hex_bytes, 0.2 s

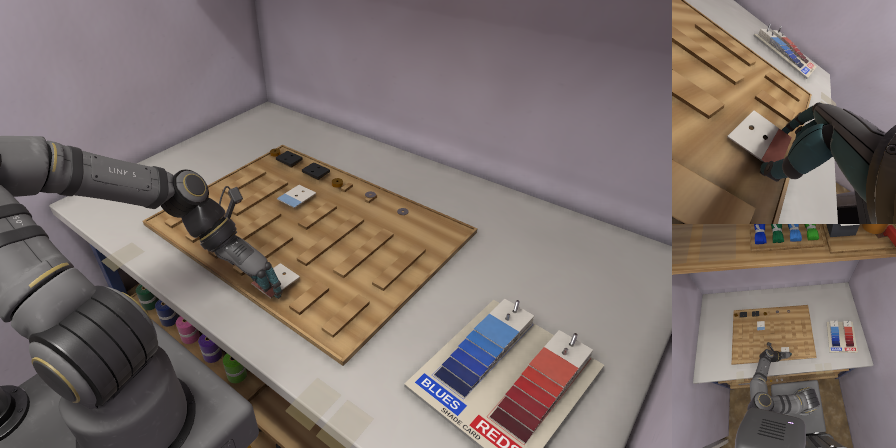R -149 629 631, 17 97 16, 72 -1 -69, 32, tips 13 8 104, 12 70 105, 6 36 56. Base. Camera 651, -2 62 79, 100 4 0

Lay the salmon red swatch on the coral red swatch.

83B824732800800800C988008008008008008008008017E1800800800
